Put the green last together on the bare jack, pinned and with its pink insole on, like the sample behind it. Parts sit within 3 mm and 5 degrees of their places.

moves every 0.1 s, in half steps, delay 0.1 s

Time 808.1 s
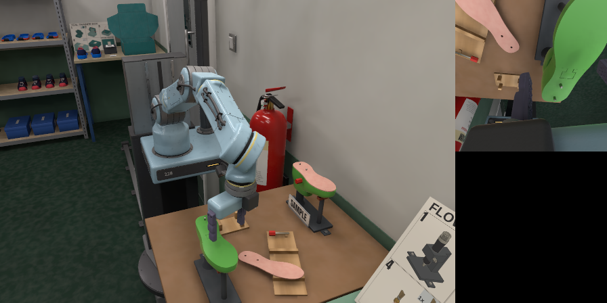C528 R505632410496600504427500432072e479567484

R534524568498464498500
R532540567499464496500
R532552567498466498500
R532558567498466498500
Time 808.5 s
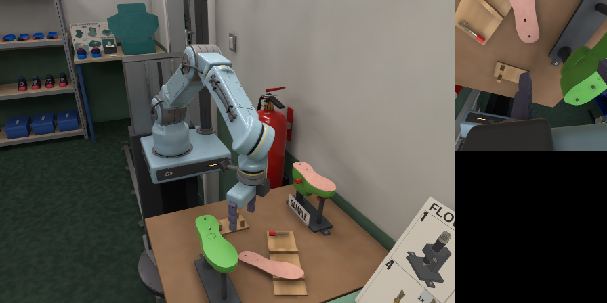C528 R513636425498600502448501414072e482556493

R534558568498466498500
R532558565498466498500
R532558565498464498500
R530556565498466500500
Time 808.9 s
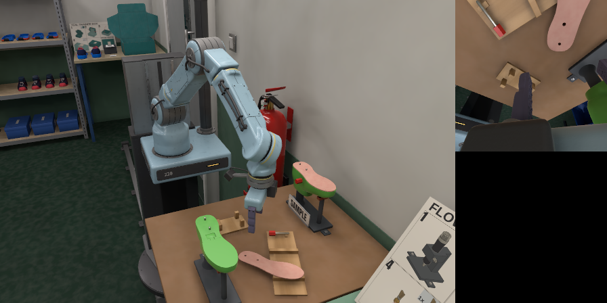C528 R520649440499600501473501404072e484553497

R527550558498470500500
R523542547498476498500
R513526529498484498500
R506512513
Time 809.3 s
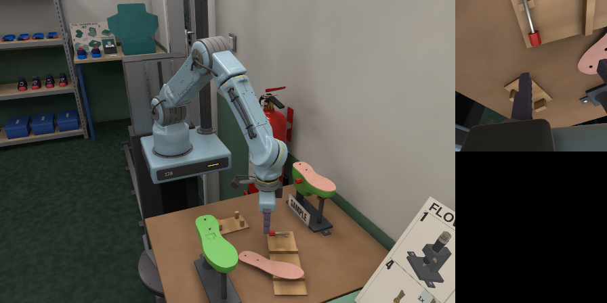C528 R526660452500600499495499400072e488554499

hold
R500500500
hold
R505512495500500500460
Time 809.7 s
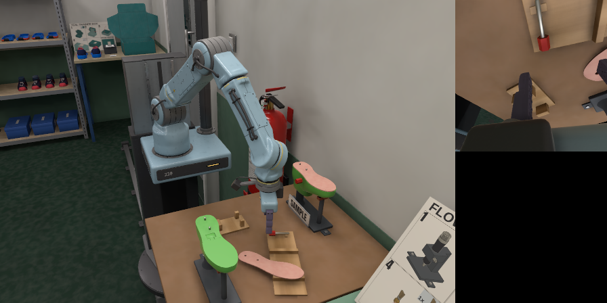C528 R527661454501600499498499400072e489554500

R514534489502498502460
R519546487502496502460
R516546489500498500465
R510540492500500500500
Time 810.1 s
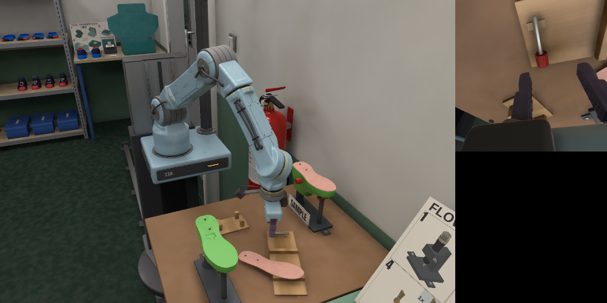C528 R530669452500600500500500400044e491559497

R503534496
R501522496
R499510494
R500504492
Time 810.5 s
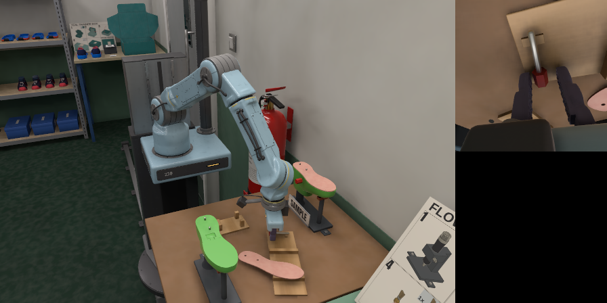C528 R530675450500600500500500400028e494565494

hold
R500498500
R500498500500500500472
R500500500
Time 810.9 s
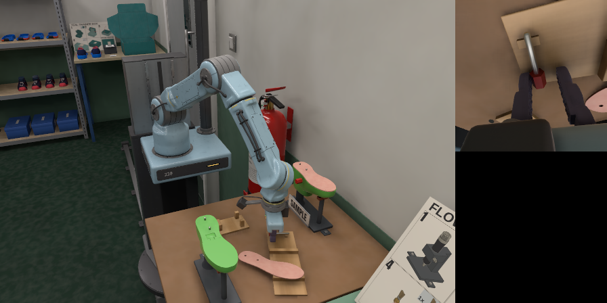C528 R530675450500600500500500400028e494566493

hold
hold
hold
hold
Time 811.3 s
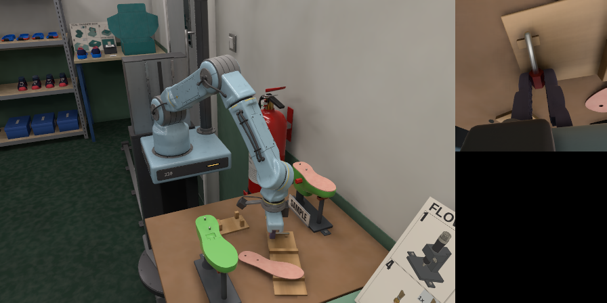C528 R530675450500600500500500400015e494566493

hold
hold
R496472497500498500500
R491444494
R478424486500496500500
